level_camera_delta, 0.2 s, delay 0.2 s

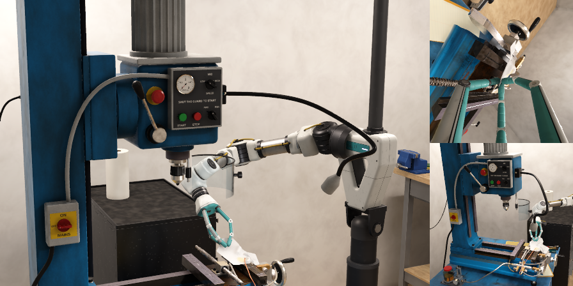R 44 796 2188, 42 64 -64, 35 -77 -54, 1, tips 0 -9 198, 6 3 198, -6 3 198. Base. Camera 1847, 0 19 98, 100 -1 0

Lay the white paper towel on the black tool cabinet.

R483441541498513499499t500501500i498499500m501499500 B500500500
